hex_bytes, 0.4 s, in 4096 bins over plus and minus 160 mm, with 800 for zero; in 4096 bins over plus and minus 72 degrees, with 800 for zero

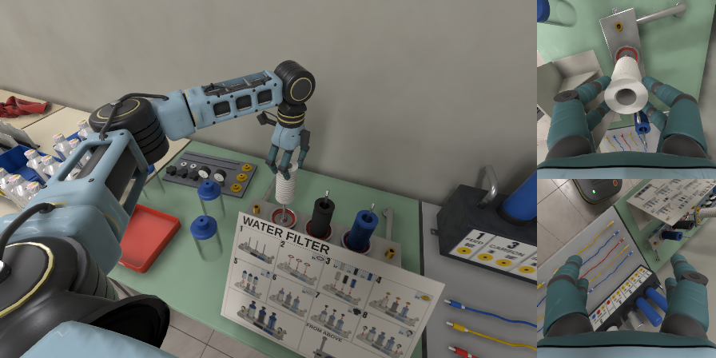R 540 263 -61, -32 88 36, -48 -48 74, 112, tips 19 -66 131, 19 66 131, -19 66 131, -19 -66 131. L 48 430 479, 0 100 0, 61 0 79, 38, tips 19 27 130, 19 -27 131, -19 -27 130, -19 26 130. Base. Head 34 45. Camera 1517, 0 70 71, 100 0 0

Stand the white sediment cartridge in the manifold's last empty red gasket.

800800800800800800000800800800800800800800800800800800800802802B4D800800800CAF800800800800800800800800800800800800800800800800800
